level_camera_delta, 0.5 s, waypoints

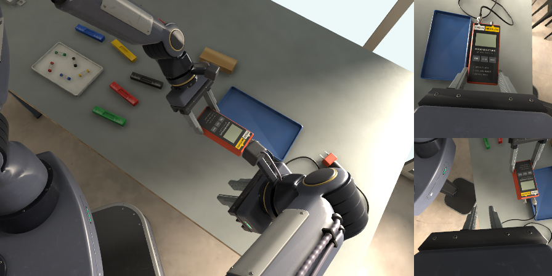R 66 556 132, -46 85 26, 61 10 78, 26. L 26 673 345, 43 83 -37, -54 -9 -83, 65. Camera 1572, 4 92 40, 100 -4 0

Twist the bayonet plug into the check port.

R500500500500500500500 L591522579507500495490
